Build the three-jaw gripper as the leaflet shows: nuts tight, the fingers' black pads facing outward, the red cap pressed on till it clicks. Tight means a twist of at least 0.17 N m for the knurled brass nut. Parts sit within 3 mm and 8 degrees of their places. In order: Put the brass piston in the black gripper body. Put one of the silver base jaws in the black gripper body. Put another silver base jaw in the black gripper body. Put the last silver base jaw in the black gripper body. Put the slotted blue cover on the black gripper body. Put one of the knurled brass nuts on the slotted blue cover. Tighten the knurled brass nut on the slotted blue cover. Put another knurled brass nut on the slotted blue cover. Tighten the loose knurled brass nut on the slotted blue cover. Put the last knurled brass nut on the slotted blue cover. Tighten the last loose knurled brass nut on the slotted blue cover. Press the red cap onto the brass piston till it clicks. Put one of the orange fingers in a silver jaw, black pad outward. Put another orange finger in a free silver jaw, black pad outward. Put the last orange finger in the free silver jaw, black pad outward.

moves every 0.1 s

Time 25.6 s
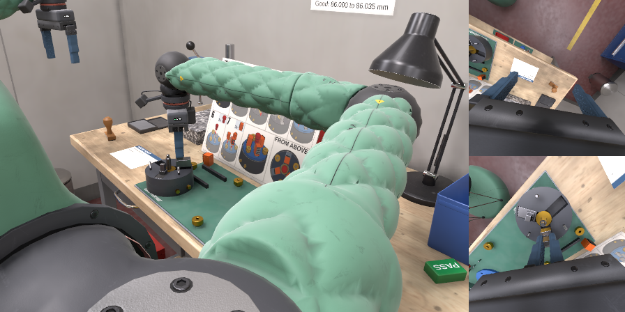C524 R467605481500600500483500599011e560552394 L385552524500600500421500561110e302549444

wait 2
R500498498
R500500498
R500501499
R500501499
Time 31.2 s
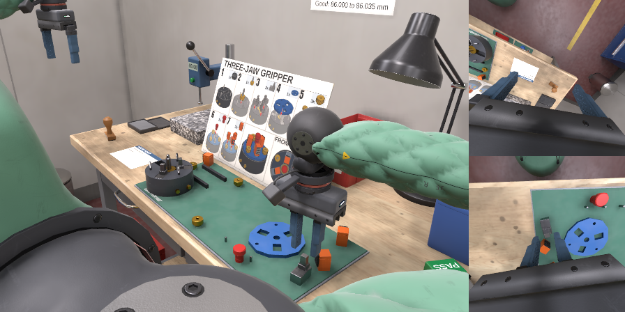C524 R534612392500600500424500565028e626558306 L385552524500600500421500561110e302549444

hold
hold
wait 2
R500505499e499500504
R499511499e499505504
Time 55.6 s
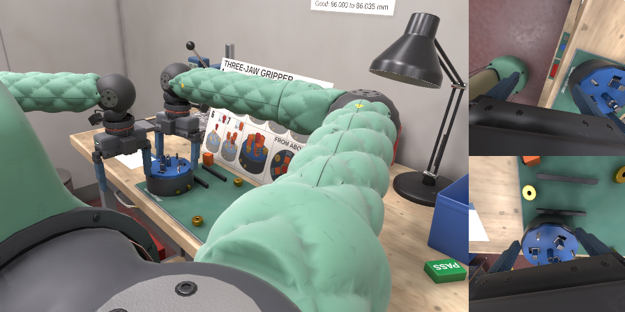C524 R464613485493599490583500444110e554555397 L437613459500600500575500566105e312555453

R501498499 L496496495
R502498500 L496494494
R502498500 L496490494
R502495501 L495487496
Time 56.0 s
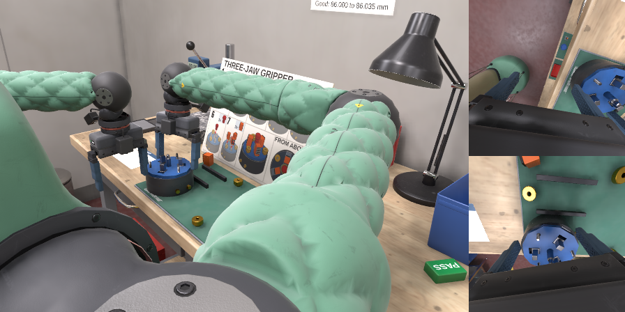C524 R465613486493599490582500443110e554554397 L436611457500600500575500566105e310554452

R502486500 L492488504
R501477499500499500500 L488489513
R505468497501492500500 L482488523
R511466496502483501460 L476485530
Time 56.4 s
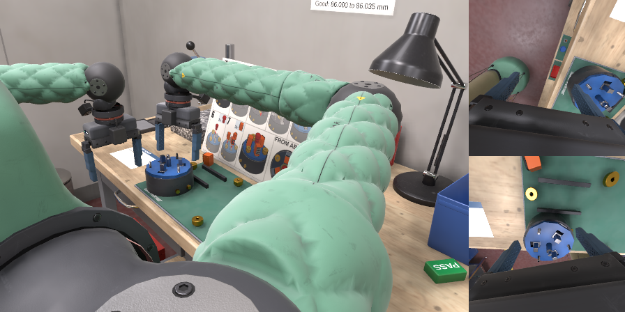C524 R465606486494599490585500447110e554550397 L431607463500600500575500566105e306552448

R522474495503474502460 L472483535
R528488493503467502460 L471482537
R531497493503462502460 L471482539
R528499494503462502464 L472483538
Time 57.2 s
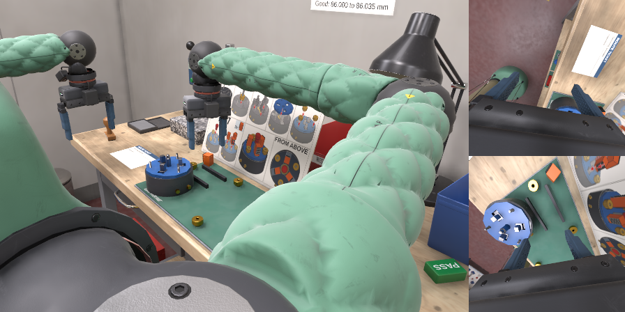C524 R486600482497600495591505542069e570548388 L407594495501600500575499566105e295548436

R526503494503462500500 L480486527
R527504494503461500500 L484489522
R527505494502462500500 L489492514
R527508493502463499500 L492494509
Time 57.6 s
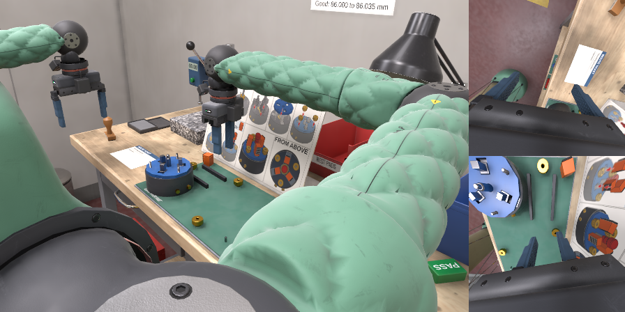C524 R497602480499600498555502583038e578549382 L400590505501600500575499566105e294547435

R524517494502467499500
R519525495501474499500 L499497500
R510529497501485500500
R503527498
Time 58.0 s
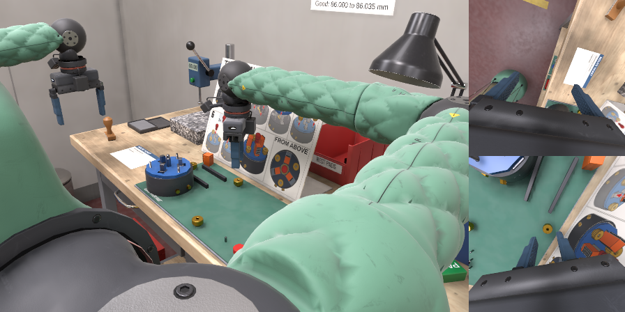C524 R505612478501600500520500598038e583553378 L399589506500600500575499566105e294547435

R500521498500499500500
R500512499
R500505499
R500502498 L500498498
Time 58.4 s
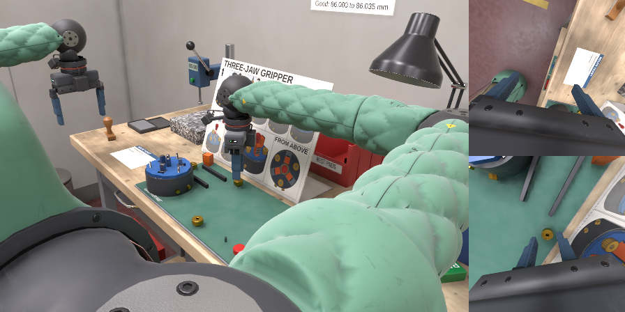C524 R505619478501600500520500598038e582557378 L399589506500600500575499566105e294547435

hold
hold
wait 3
R501498498 L501498498
hold
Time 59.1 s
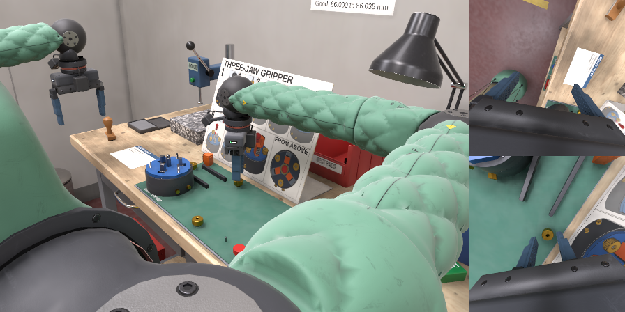C524 R505619478501600500520500598038e583557378 L399589506500600500575499566105e294547435

hold
hold
R500503499
R500508499500501501500
R501511499
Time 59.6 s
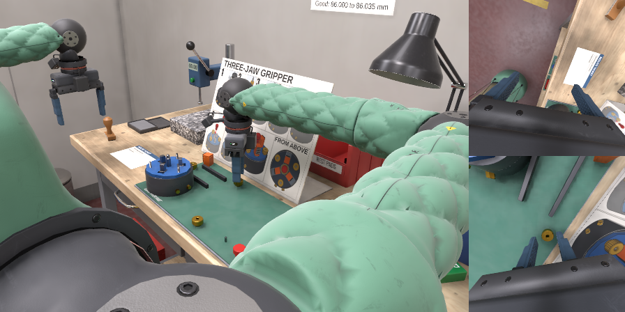C524 R505621478500600500520500598038e583558378 L399589506500600501575499566105e294547435

R501511499
R500508499
R500505499501500500462
hold
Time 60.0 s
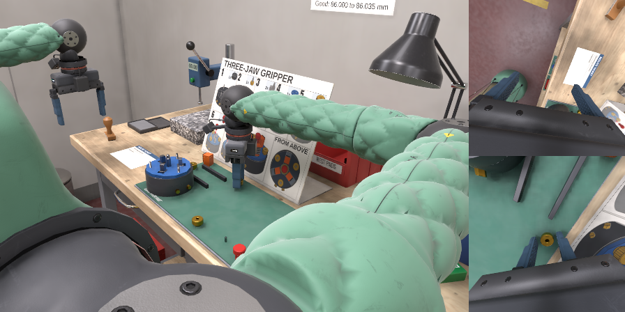C524 R505625479500600500521500598038e583561378 L399589506500600500575499566105e294547435

R500500498
hold
R500497498
R500488498
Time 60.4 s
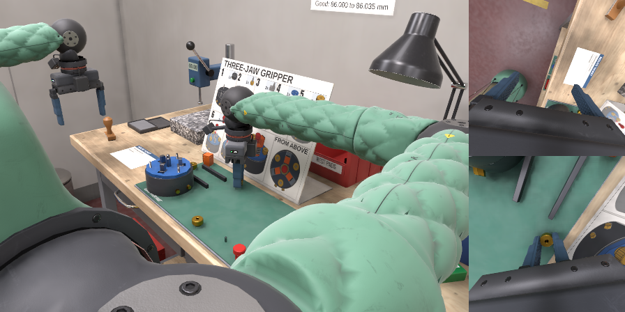C524 R505625478500600500521500598023e583561378 L399589506500600501575499566105e294547435

R500477499500499500500
R498464500500494500500 L500497498
R494458500500488500500
R485463503500477500500
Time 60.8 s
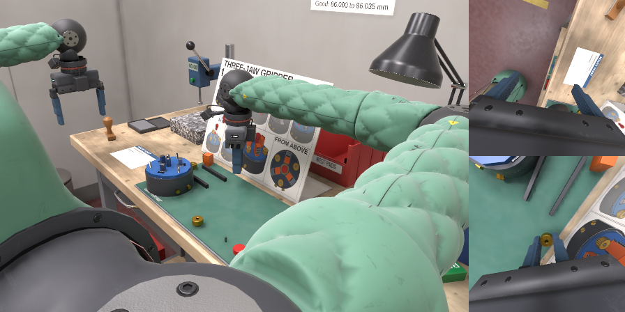C524 R504613479500600500512500599023e583554378 L399589506500600501575499566105e294547435

R477474505500467500500
R472484506499462500500
R474487506500463500500
R475489506500462500500
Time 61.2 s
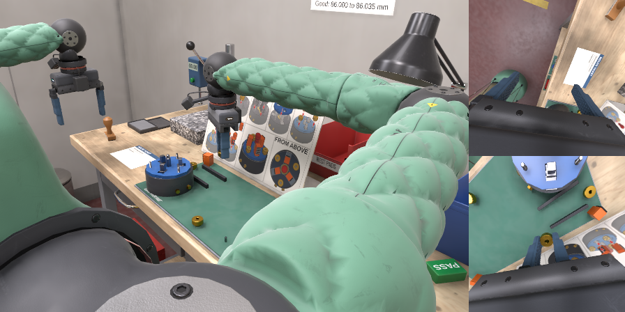C524 R494605482500600499463501593023e575550384 L399589506500600500575499566105e294547435

R476490505501462500500
R476491505501462500500
R477491505500462500500
R476491505500462500500
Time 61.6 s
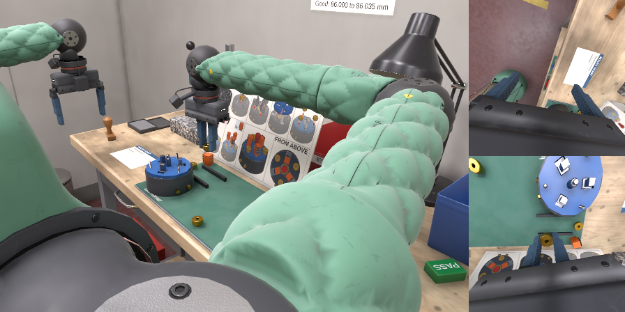C524 R486602484500600500424500565023e568548389 L399589506500600501575499566105e294547435

R475491505500462500500
R474492506500461500500
R474493506500462500500
R473494506501463500500
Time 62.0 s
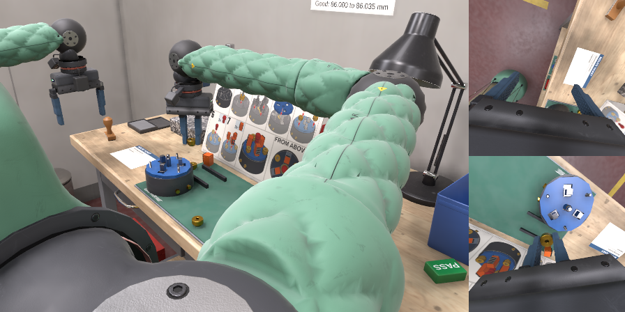C524 R475600487500600500401500515023e559546394 L399589506500600500575499566105e294547435

R474497506501466500500
R479505504500473500500
R486514502500482500500
R494515500501490500500
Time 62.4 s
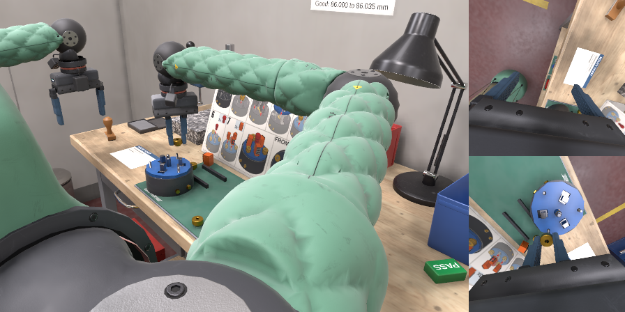C524 R465602490500600500405500470023e552548398 L399589506500600501575499566105e294547435

R498511499
R500505498
R500501498
hold
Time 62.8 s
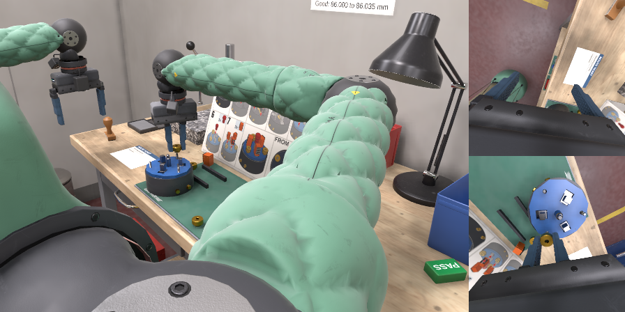C524 R464606491500600501406501466023e552549398 L399589506500600501575499566105e294547435

hold
hold
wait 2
R500499499499500500500
R500500499
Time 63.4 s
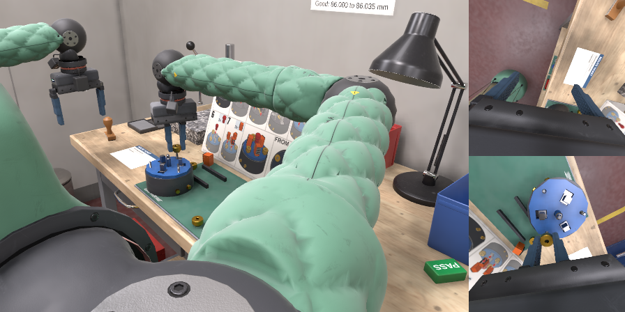C524 R464606491500600500406500466023e552549398 L399589506500600501575499566105e294547435

R500501499
R500501498
R500501498
R501501498
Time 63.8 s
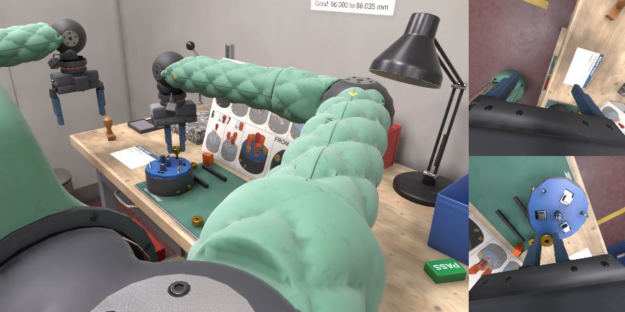C524 R464607491500600500406500466023e551550398 L399589506500600501575499566105e294547435

R501502499
R500503499
R500503498
R500503498
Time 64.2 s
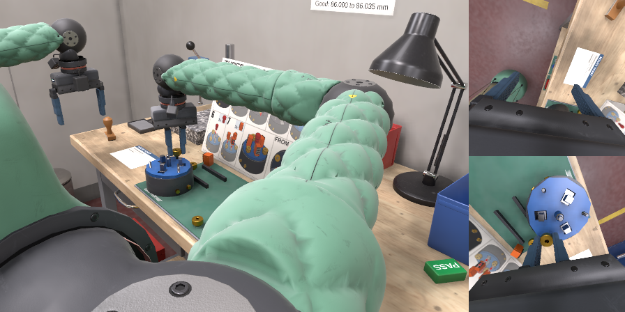C524 R464609491500600500406500466023e551551398 L399589506500600501575499566105e294547435

R500502498
R500501499
hold
hold
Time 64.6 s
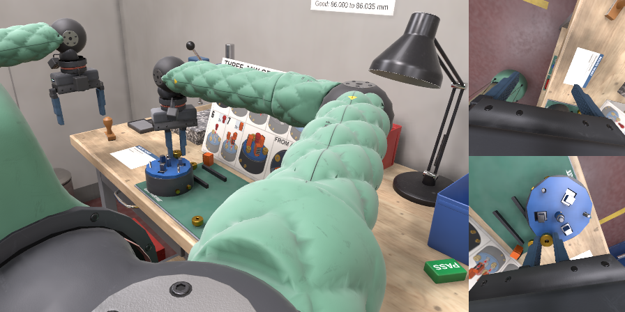C524 R464610491500600500406500466023e551552398 L399589506500600501575499566105e294547435

R500499499500522500500
R501499499500545501500
R501499498500555501500
R501499498500557500500
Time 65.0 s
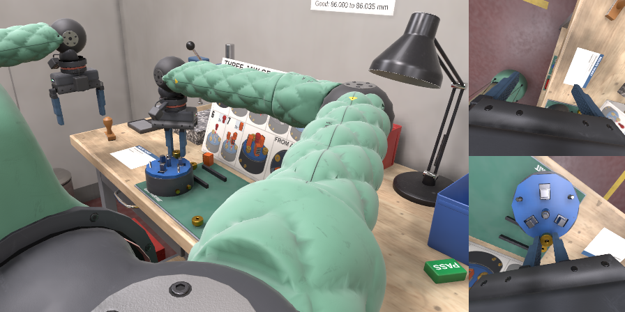C524 R464610491500600500403500525022e552552398 L399589506500600500575499566105e294547435

R501499498500556500500
R500499498501557500500
R500499498501556500500e493508503
R500499498500556500500
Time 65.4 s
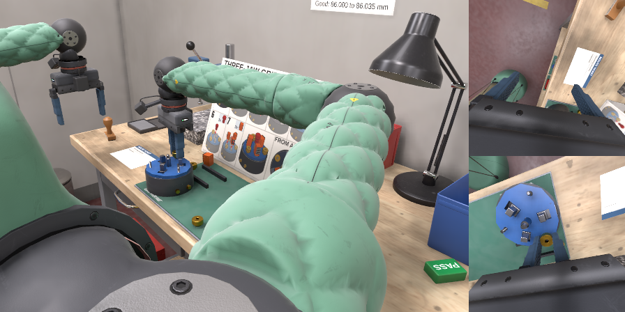C524 R464610491500600500452500588022e552552398 L399589506500600501575499566105e294547435

R500499498500555500500
R500499498501556500500
R500499498500557500500
R500499498500556500500
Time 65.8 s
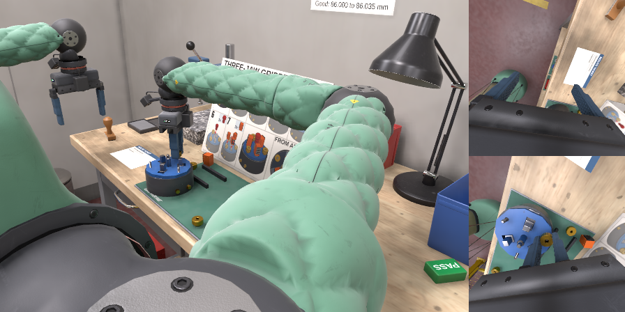C524 R464610490500600500530500595022e552553398 L399589506500600500575499566105e294546435

R500499498501556500500
R500499498501556500500
R500499498501556500500
R500499498501556500500e493508503
